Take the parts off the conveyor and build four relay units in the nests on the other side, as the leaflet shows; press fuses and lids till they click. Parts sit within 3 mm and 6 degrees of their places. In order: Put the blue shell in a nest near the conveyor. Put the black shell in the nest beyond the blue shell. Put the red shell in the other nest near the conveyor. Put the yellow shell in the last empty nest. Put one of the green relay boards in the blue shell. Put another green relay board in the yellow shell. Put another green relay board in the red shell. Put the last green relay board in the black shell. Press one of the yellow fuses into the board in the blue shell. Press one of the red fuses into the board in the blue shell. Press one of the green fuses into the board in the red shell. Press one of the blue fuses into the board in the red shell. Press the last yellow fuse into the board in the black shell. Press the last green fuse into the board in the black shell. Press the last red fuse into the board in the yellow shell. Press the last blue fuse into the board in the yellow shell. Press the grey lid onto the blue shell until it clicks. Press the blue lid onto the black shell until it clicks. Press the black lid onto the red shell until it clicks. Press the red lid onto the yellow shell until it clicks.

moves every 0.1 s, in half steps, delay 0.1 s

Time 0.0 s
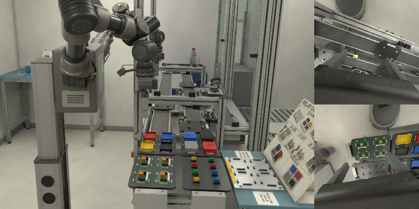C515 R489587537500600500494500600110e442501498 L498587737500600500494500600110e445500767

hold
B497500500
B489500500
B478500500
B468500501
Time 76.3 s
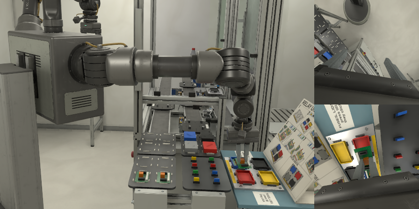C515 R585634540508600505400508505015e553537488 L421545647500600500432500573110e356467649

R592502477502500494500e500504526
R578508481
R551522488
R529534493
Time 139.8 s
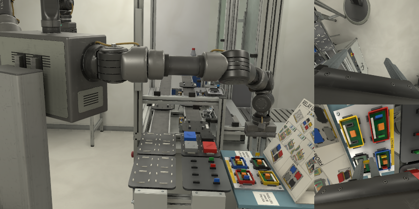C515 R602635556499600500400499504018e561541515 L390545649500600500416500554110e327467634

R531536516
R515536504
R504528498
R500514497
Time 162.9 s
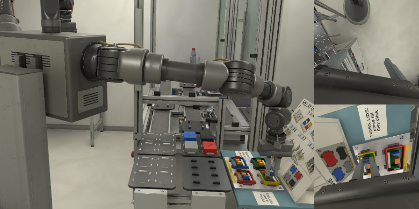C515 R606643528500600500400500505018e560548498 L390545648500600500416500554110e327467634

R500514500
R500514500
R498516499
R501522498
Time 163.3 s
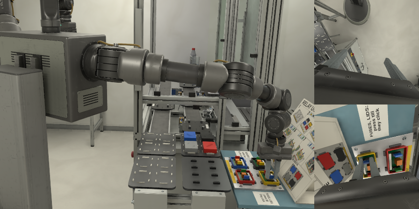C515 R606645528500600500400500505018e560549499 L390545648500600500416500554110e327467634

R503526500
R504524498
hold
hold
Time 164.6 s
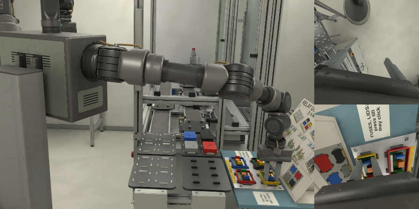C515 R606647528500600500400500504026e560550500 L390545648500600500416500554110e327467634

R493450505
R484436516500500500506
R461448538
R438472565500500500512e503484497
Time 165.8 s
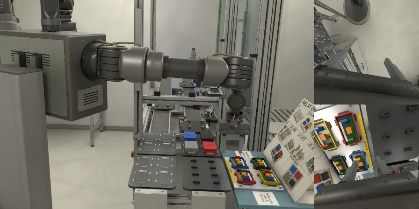C515 R574634561501600500400501505054e560544506 L390545648500600500416500554110e327467634

R422498581e496488577
R424500580500500500505e494488583
R424500580e489490585
R427500575502500501505e486500579
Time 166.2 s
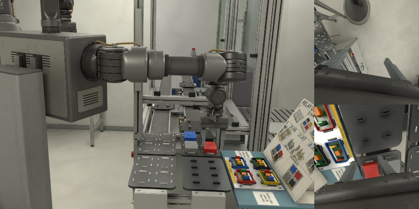C515 R557634578501600500400501505065e560542523 L390545649500600500416500554110e327467634

R435500566e485504571
R447502555
R457508542
R470512530
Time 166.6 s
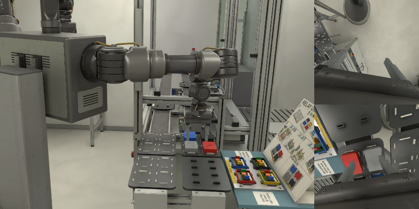C515 R543634593500600500400500505070e556542538 L390545649500600500416500554110e327468634

R484516516
R495514506500500500500
R500508500
hold
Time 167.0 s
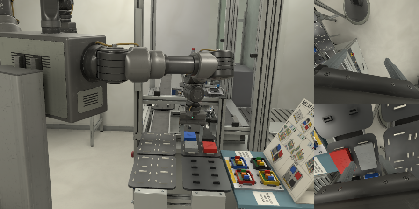C515 R539637597500600500400500505070e554544543 L390545649500600500416500554110e327468634

hold
hold
R500506500
R500516500
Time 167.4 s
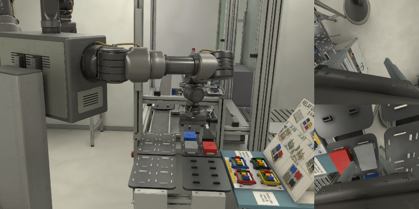C515 R539637597500600500400500505070e555545543 L390545648500600500416500554110e327468634

R500528500
R500534500
R500530500
R500520500
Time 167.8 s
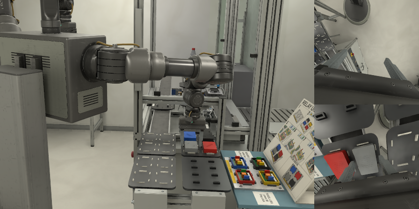C515 R539644597500600500400500505070e554548544 L390545648500600500416500554110e327468634

R500510500
hold
hold
R500498500500500500460
R500498500500500500460
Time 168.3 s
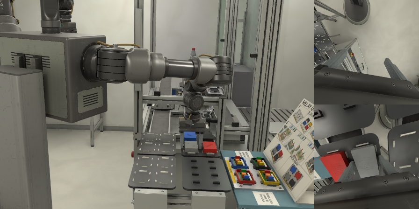C515 R539646597500600500400500505070e554550545 L390545648500600500416500554110e327468634

R500500500500500500460
R500500500500500500460
R501498498500500500490
R501490498500500500490
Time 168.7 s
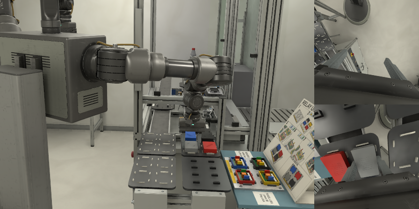C515 R539645597500600500400500505055e554550545 L390545648500600500416500554110e327468634

R501476498500500500490
R507456495
R519442487e511462478
R547456469e515464460
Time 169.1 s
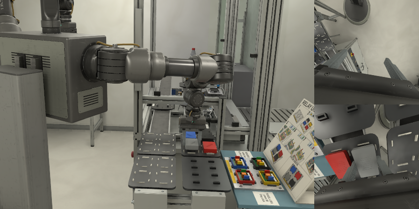C515 R540640596500600500400500505055e555547543 L390545649500600500416500554110e327468634

R574476452
R587492442
R590500439
R590502442
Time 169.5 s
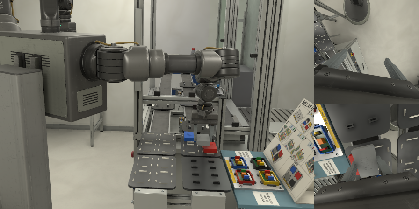C515 R553634588500600500400500505055e558542532 L390545649500600500416500554110e327467634

R586500444
R582498446e506494458
R579500449e503492468
R572504454
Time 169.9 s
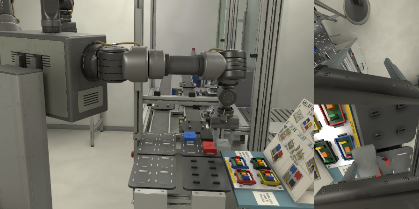C515 R572634576499600500400499505055e560541521 L390545648500600500416500554110e327467634

R559510460
R539522472
R521530487
R508526496
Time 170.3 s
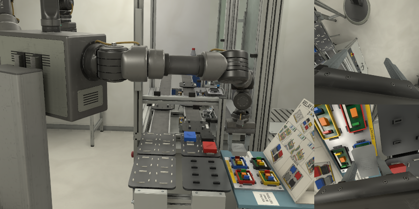C515 R585637567500600500400500505055e560542518 L390545648500600500416500554110e327467634

R502516501
hold
R498502499
hold
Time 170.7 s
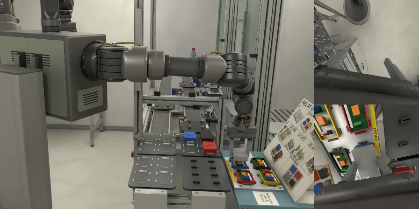C515 R586641567500600500400500505055e560544518 L390545649500600500416500554110e327467634

hold
R500508500
R499516502
R499518502
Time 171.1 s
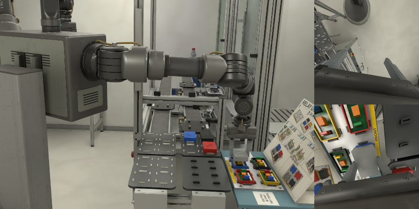C515 R586642567500600500400500505055e560545519 L390545648500600500416500554110e327467634

R500516500
R500514500
R500512500
R502512501
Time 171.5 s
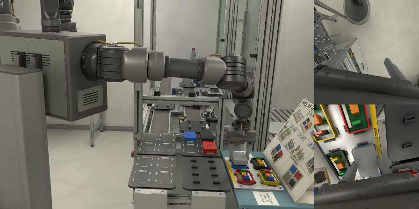C515 R586645567500600500400500505055e560547520 L390545649500600500416500554110e327467634

R503518500
R504526501
R506536499
R507536501
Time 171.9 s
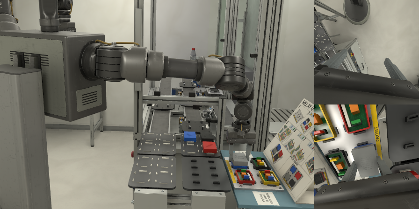C515 R586646567500600500400500505055e560548521 L389545648500600500416500554110e327467634

hold
hold
R503522500
R501510498
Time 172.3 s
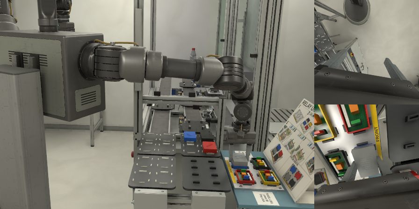C515 R586646567500600500400500505055e560548521 L388545648501600500416500554110e327467634

R501500498
R503494497
R500490497
hold
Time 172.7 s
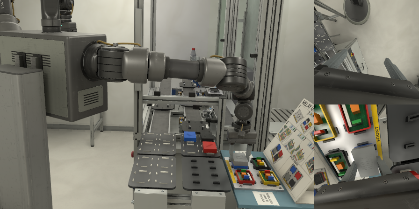C515 R586646567500600500400500505055e560547520 L391545649500600500416500554110e327467634

hold
hold
hold
R502506501
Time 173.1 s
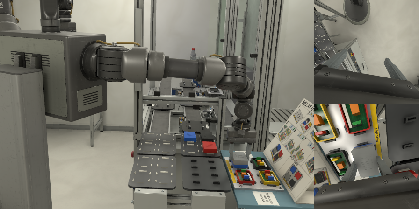C515 R586645566500600500400500505055e560547519 L390545648500600500416500554110e327467634

R500512500500500500511
hold
hold
hold
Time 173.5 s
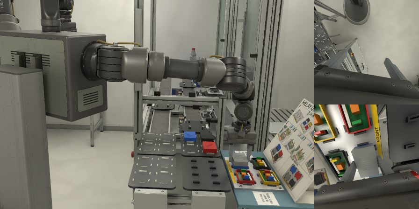C515 R586646566500600500400500505066e560548520 L390545648500600500416500554110e327467634

R500500500
R500488500
R499472502e503478497
R491448511
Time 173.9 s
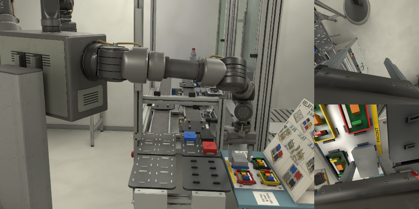C515 R586646566500600500400500505066e560547519 L390545649500600500416500554110e327467634

R482434524
R462450552
R443478578
R435494591
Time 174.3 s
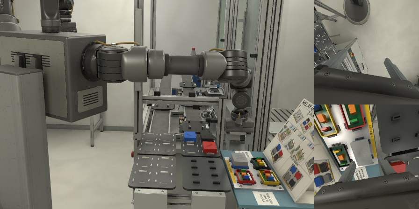C515 R582635572500600500400500505066e560541521 L390545648500600500416500554110e327467634

R432500597500500500503
R433502593e479500579
R431500593e475498586
R432498592
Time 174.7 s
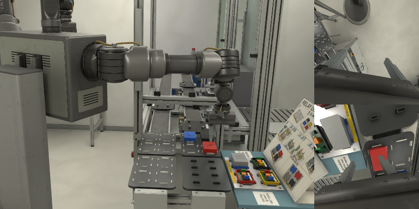C515 R566634594500600500400500505069e555541541 L390545649500600500416500554110e327467634

R433500590
R436500590e460496589
R436500590e451490587
R444498581e453496578
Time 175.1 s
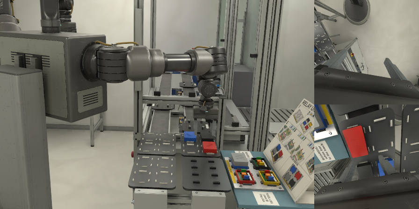C515 R552634614500600500400500505069e546541560 L390545648500600500416500554110e327467634

R451500568e455504564
R462506552
R472514537
R486516520
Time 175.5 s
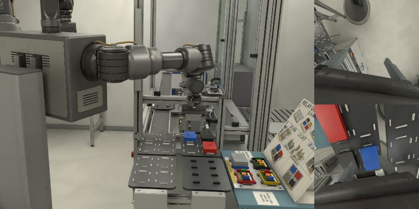C515 R543634626500600500400500505069e539542570 L390545649500600500416500554110e327467634

R496516507
hold
hold
hold
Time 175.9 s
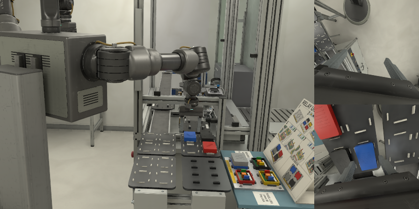C515 R541637629500600500400500505069e537544573 L390545649500600500416500554110e327467634

R498508499
R500516500
R500528500
R500534500
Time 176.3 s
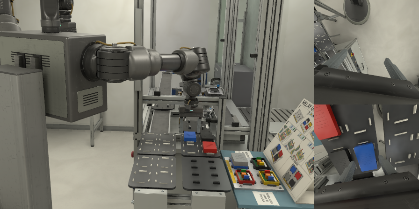C515 R541639629500600500400500505069e537546573 L390545648500600500416500554110e327467634

R500530500
R500520500
R500510500
hold
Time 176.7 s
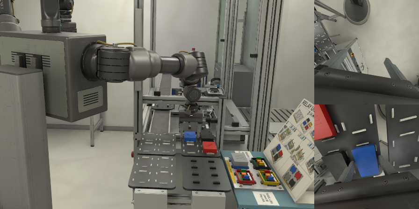C515 R541645629500600500400500505069e535550574 L390545649500600500416500554110e327467634

hold
R498500499500500500460
R501500498500500500460
R501500498500500500460
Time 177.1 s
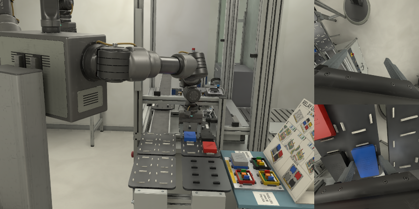C515 R541646629500600500400500505068e535550574 L390545649500600500416500554110e327467634

R500500500500500500460
R500500500500500500490
R500500500500500500490
R500498500500500500490
R500488500
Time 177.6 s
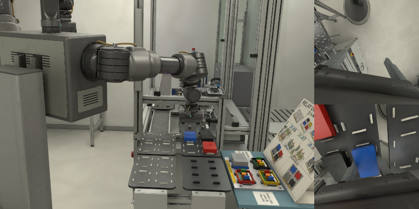C515 R541646629500600500400500505055e535550574 L390545649500600500416500554110e327467634

R501474498
R508454491
R519444480
R543456458e536464457
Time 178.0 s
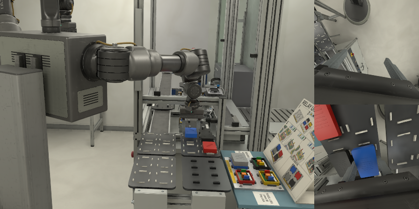C515 R543637627501600500400501505055e539544571 L390545649500600500416500554110e327467634

R565478437e546478445
R577494426e546486435
R578500425
R578500425
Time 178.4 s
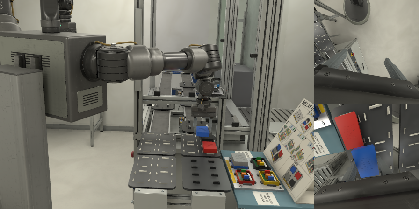C515 R558634613500600500400500505055e548541557 L390545648500600500416500554110e327468634

R578498425
R577498426
R577498426
R577500426
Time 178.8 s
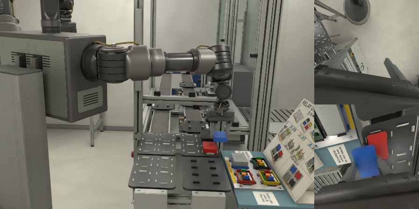C515 R573634599500600500400500505055e553540547 L390545649500600500416500554110e327467634

R577502426e515492457
R577502426
R577498426
R576498428
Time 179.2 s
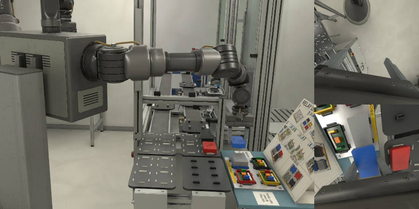C515 R591634581500600500400500505055e557540536 L390545648500600500416500554110e327467634

R572500432
R563504440
R552510450
R535522467
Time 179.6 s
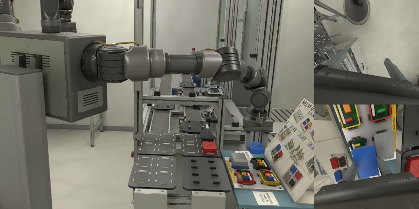C515 R605635568500600500400500505055e557543534 L390545648500600500416500554110e327467634

R520528483
R506526492
R501518498
hold
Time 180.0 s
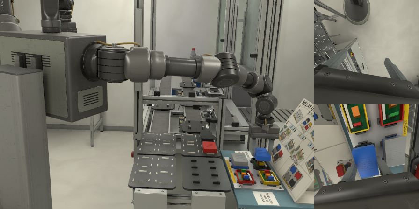C515 R608640565500600500400500505055e557547536 L390545649500600500416500554110e327467634

hold
hold
R500508500
R500518500
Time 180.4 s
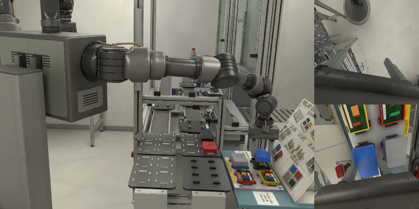C515 R608641565500600500400500505055e557548536 L390545648500600500416500554110e327467634

R500522500
R500518500
R500512500
R500510500
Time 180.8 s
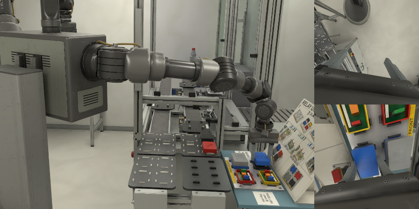C515 R608645566500600500400500505055e556551538 L390545649500600500416500554110e327467634

R500512500
R502518501
R504528501
R504536501
